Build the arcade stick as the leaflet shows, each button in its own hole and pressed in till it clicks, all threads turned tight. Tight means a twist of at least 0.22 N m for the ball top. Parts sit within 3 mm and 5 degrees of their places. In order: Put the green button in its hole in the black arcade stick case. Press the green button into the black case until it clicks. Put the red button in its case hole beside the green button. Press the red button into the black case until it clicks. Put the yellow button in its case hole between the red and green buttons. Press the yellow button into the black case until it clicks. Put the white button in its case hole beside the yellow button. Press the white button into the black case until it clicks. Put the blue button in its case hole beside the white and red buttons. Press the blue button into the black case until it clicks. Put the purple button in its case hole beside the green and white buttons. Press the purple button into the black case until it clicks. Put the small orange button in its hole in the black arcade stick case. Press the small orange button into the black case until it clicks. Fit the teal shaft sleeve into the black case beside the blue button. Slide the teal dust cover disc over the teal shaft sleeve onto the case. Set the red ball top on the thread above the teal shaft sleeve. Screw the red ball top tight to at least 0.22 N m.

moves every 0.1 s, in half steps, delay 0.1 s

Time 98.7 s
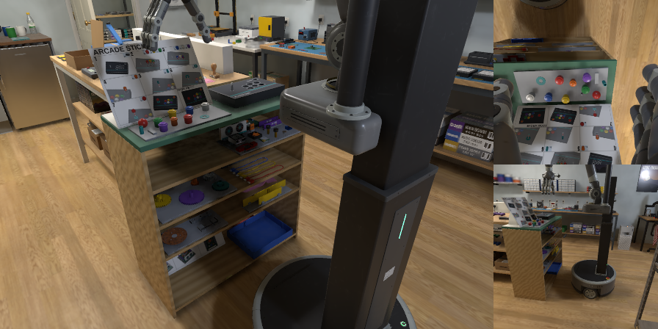C529 R451535500500600500419500442152t500408676i530590678m500590678r470590678e544441476

hold
B505500500
B518500500
B532500500
B539500500
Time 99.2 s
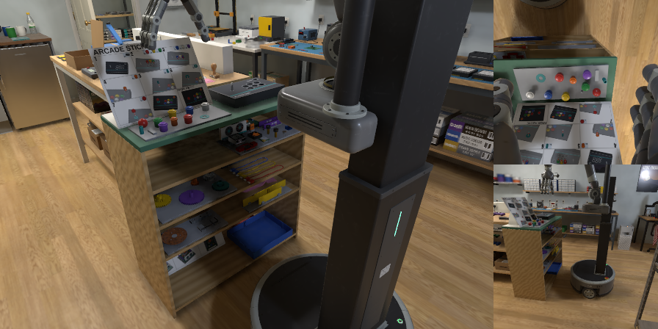C529 R449534504499600501419500442152t500408676i530590678m500590678r470590678e542441478

B535500500
B522500500
hold
hold
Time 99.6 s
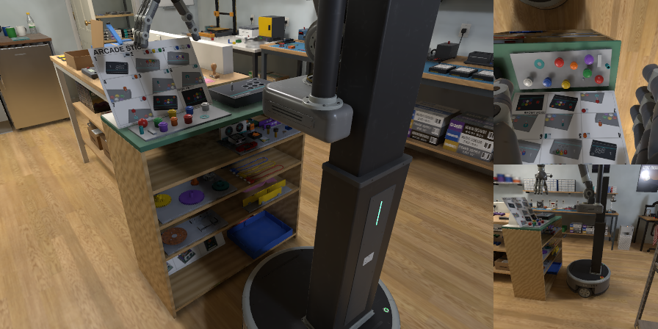C529 R441535515500600500419500442152t500408676i530590678m500590678r470590678e534442490

hold
hold
hold
hold
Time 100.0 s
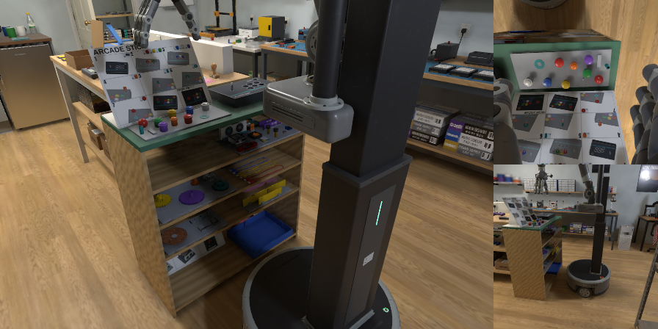C529 R441535515500600500419500442152t500408676i530590678m500590678r470590678e534441490

hold
hold
hold
Ri500505498r500505498
Ri500516492r500516492
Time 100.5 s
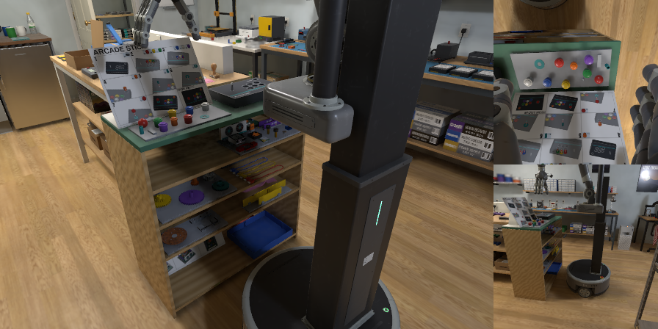C529 R441535515500600500419500442152t500408676i530590678m500590678r470590678e534441490

Ri500522488r500522488
Ri500523486r500523486
Ri500516489r500516489
Ri500513490r500513490
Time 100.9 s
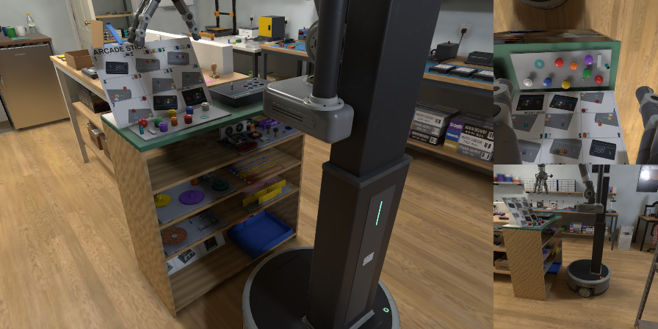C529 R441535515500600500419500442152t500407676i530610668m500590678r470610668e534441490

Ri500509493r500509493
hold
R500502500t500504500m500497500
R492516505t500512500m500489500
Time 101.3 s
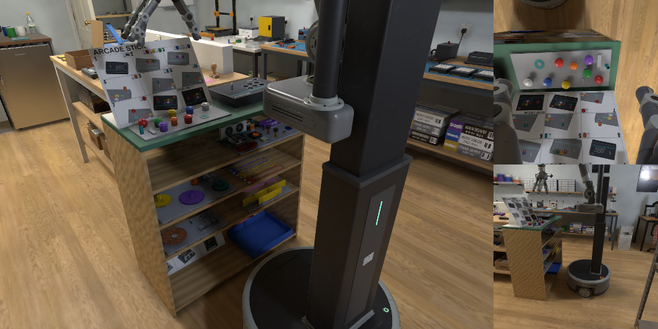C529 R441535515500600500419500442152t500407676i530624657m500590678r470624657e534441490

R479534511500498500500m500488500
R471548514t500510499m500489499
R467556516500496500500t500508499m500490499
R467560516500494500500t500507500m500489500
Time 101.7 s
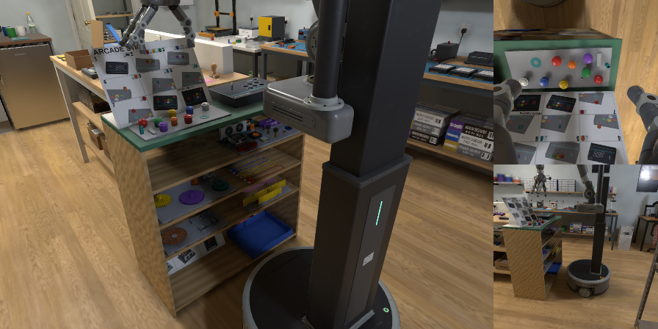C529 R437541517500600500419500441135t500419676i530625657m500577678r470625657e529444494

R467562516500494500500t500507500m500488500
R467564516500494502500t500507500m500488500
R469564516500494502500t500507500m500488500
R473564516502494502500t500508500m500488500
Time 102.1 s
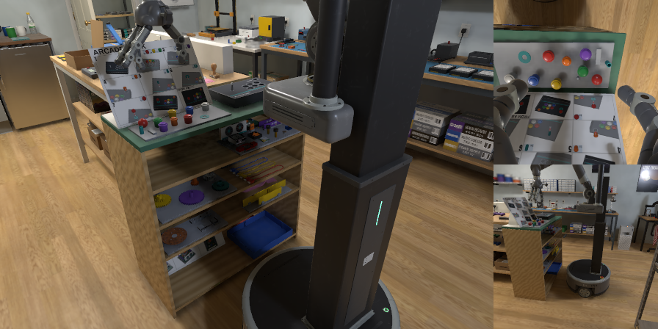C529 R430555520501600500422500437113t500427676i530625657m500564678r470625657e519450501

R473566514502494502500t500508500m500488500
R475566512500494502500t500509500m500488500
R477568513500492502500t500509500m500488500
R479568511500492502500t500510500m500488500
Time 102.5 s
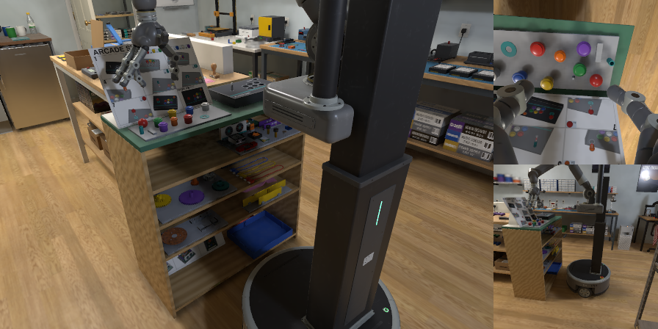C529 R424570523501600500425500434091t500435676i530625657m500550678r470625657e510457507

R481568509500494502500t500510500m500488500
R486568507502496502500t500510500m500489500
R490566507502496502500t500509500m500495500
R492556503500496502500t500511500m500496500
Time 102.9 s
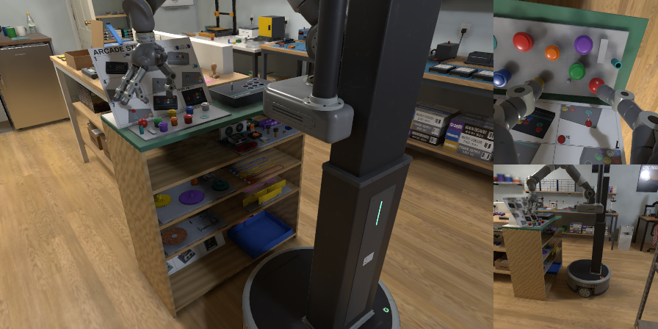C529 R420585526501600500428500430066t500446676i530625657m500536678r470625657e502464512

R494546504t500512500
R496536502500498500500t500512500
R498528500t500503500m500499500
R498516500t500506498i500498502m500489497r500498502
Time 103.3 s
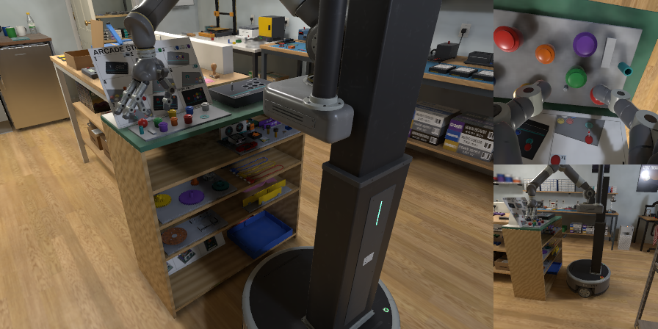C529 R418596526501600500430500429051t500458676i530625657m500532678r470625657e497470514

Rt500503499i500500499m500501500r500500499
Rt500506499i500499500m500495499r500499500
Rt500512498i500497503m500488497r500497503
R502502500t500500501i500503497m500502501r500503497
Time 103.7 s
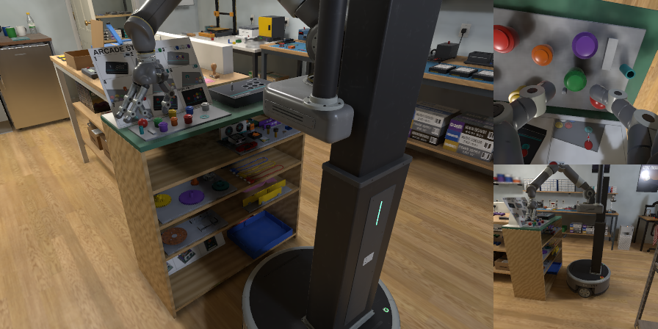C529 R418598526501600500430500429043t500463675i530622660m500529677r470622660e496471515

R502516500t500501501i500504497m500507502r500504497
R502532500i500504496r500504496
R500532498
R500522500m500502500
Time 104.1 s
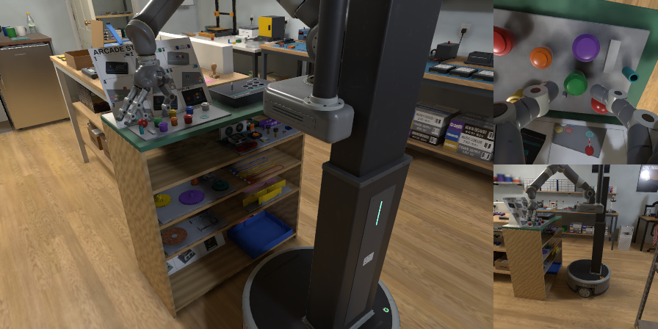C529 R418602526501600500430500429041t500466676i530623658m500530678r470623658e495473515

R502510500
hold
hold
R500500500t500504500m500496500
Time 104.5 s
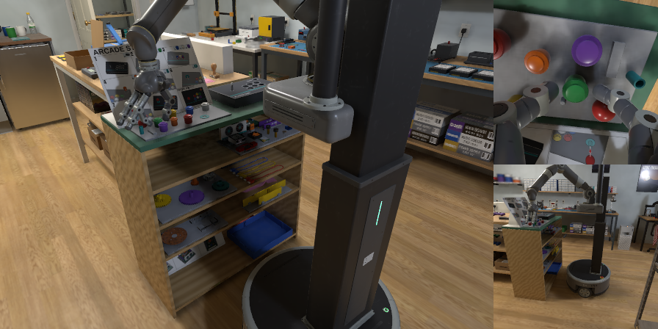C529 R418605526500600500430500429043t500466676i530624657m500532678r470624657e494474516

Rt500505500m500495500
Rt500505500m500495500
Rt500502500m500498500
Rt500506498i500498502m500490497r500498502
Rt500503500i500501500m500497500r500501500
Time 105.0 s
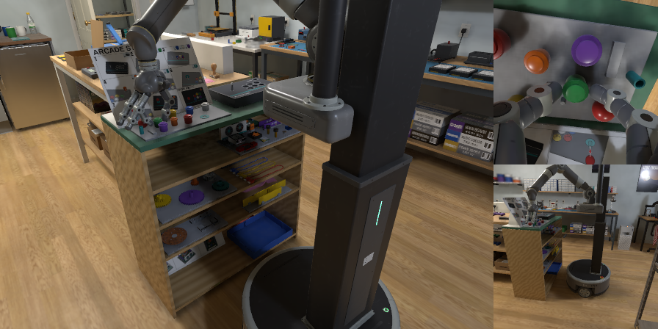C529 R418605526500600500430500429033t500471676i530624657m500527678r470624657e494474516

Rt500506499i500499501m500492498r500499501
Rt500511497i500494505m500484495r500494505
R502498500t500515495i500491508m500477491r500491508
R504482504t500512496i500492507m500481493r500492507
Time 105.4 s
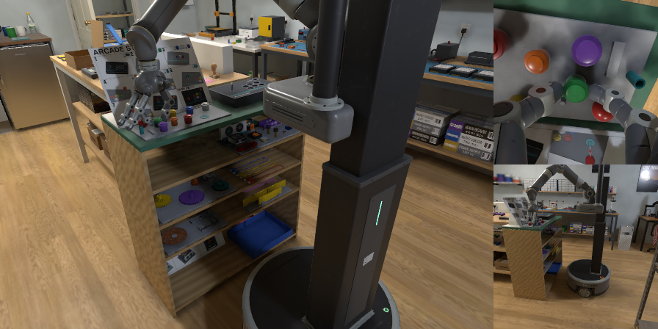C529 R418605526500600500430500429028t500473676i530621660m500525678r470621660e494474516

R509464511i500494504m500484495r500494504
R528454530t500510497i500494504m500488496r500494504
R549450549t500509498m500489497
R564454564500500500500t500508498i500501500m500490497r500501500
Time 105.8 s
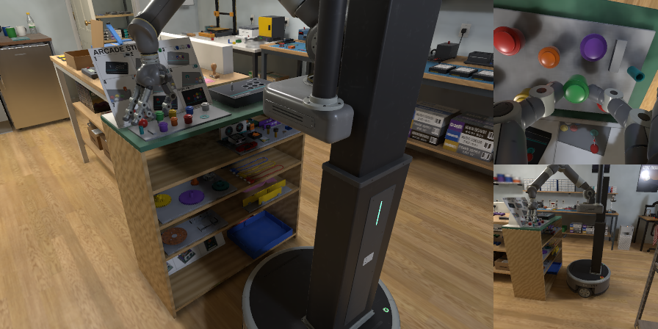C529 R421599529500600500430500429026t500474675i530608670m500523677r470608670e499470516

R572460571t500507498
R574468573t500506498i500503498m500492498r500503498
R575474575t500505498i500499500m500493498r500499500
R577480577i500498501r500498501
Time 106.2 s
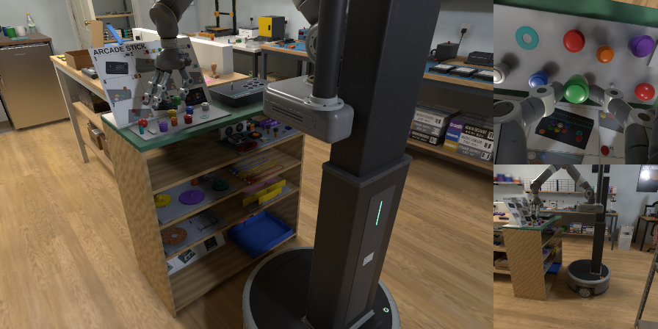C529 R436590544500600500430500429027t500474676i530608670m500523677r470608670e512462519

R577482577t500504499m500494499
R577486577t500505499i500497501r500497501
R575488577m500493498
R577492577i500496502r500496502
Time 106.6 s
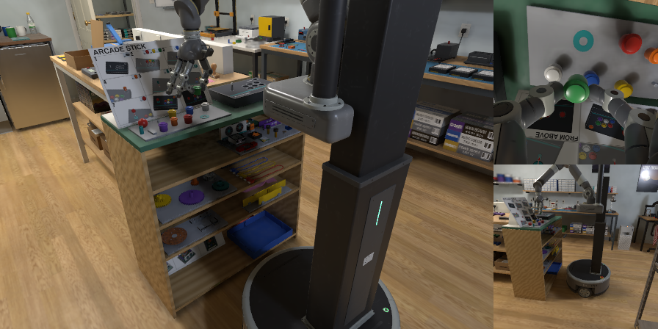C529 R454585561500600500430500429027t500473676i530605672m500524678r470605672e523458523

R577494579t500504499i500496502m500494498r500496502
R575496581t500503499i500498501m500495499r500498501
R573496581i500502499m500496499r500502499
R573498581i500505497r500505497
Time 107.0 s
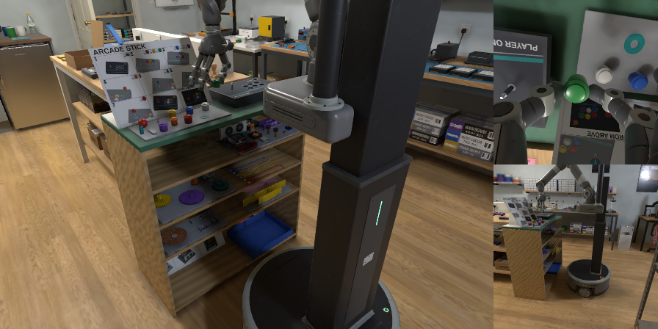C529 R471584579500600500430500429027t500473676i530601674m500524678r470601674e532457527

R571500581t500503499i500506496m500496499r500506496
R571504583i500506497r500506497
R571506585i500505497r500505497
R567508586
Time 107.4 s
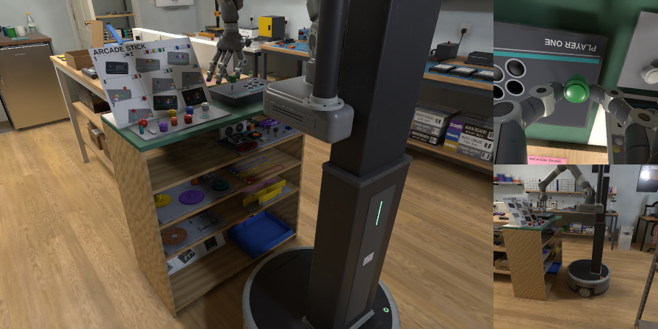C529 R487584597500600500430500429027t500473676i530607670m500524678r470607670e539460534

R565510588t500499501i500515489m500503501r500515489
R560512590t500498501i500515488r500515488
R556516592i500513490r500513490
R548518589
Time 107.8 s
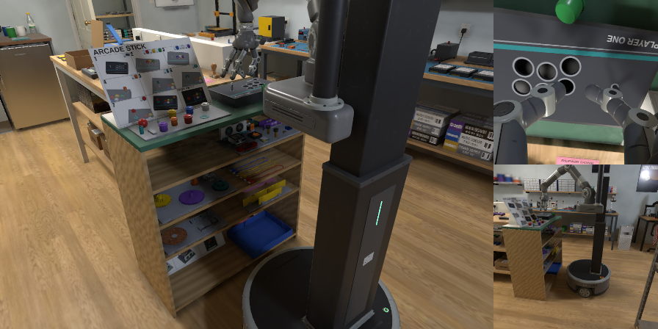C529 R501586616500600499430500429025t500475676i530619662m500523678r470619662e545467543

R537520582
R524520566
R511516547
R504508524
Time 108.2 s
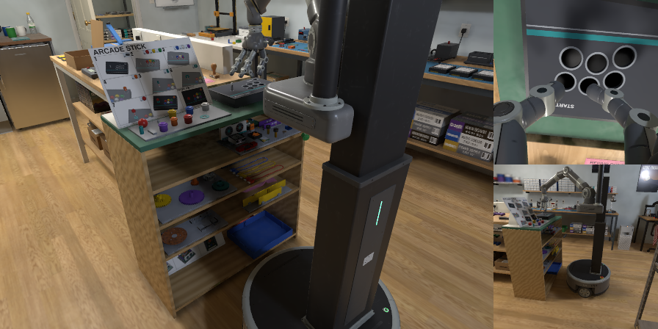C529 R510590634500600499430500429027t500474676i530625657m500524678r470625657e547479553

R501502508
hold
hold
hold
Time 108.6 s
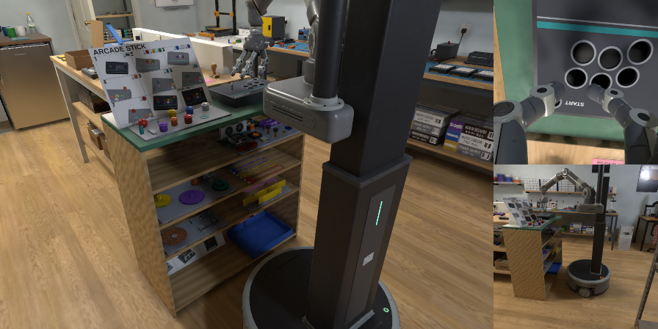C529 R511591637500600500430500429027t500474676i530625657m500524678r470625657e546481555

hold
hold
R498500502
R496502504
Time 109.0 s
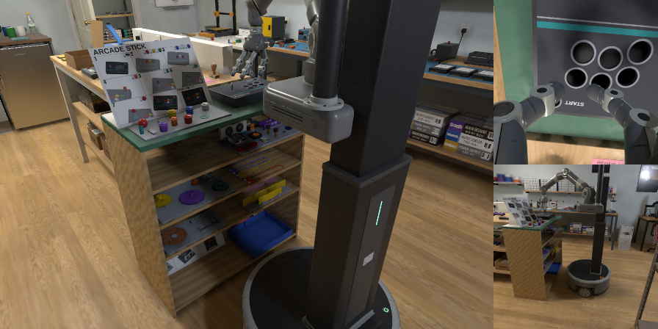C529 R511592637500600500430500429027t500474676i530625657m500524678r470625657e546481555

R496508504
R498516500
R500526500
R500530500
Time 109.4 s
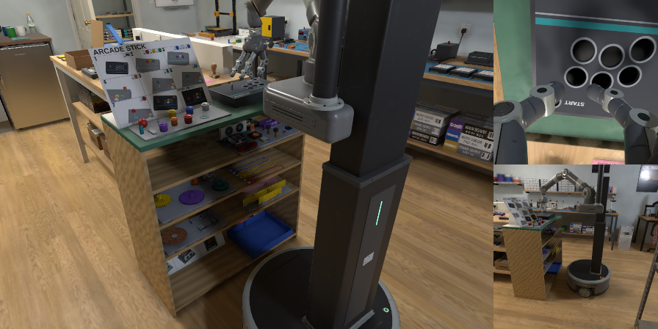C529 R510593638500600500430500429027t500474676i530625657m500524678r470625657e546483556

R500520500
hold
hold
hold
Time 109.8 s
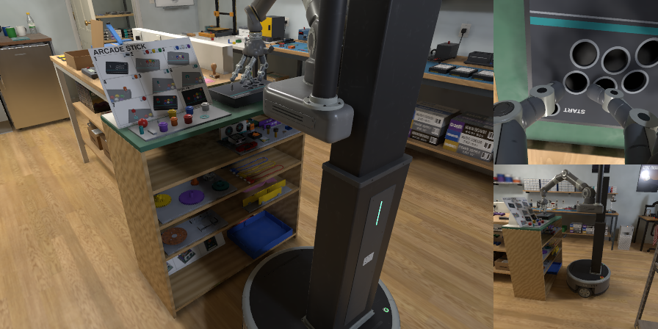C529 R510598638500600500430500429027t500474676i530625657m500524678r470625657e546484557

hold
hold
hold
Rt500496500m500504500
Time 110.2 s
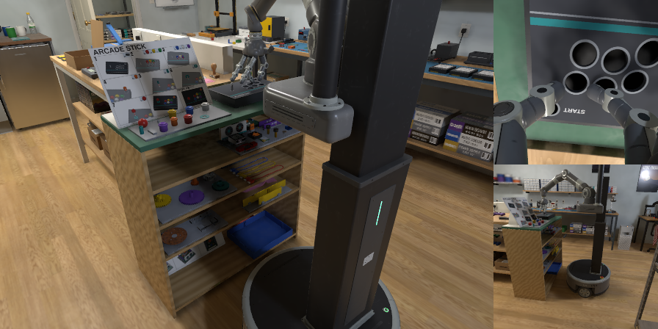C529 R510598638500600500430500429027t500474676i530625657m500524678r470625657e546484557

Rt500492500m500508500
hold
hold
hold
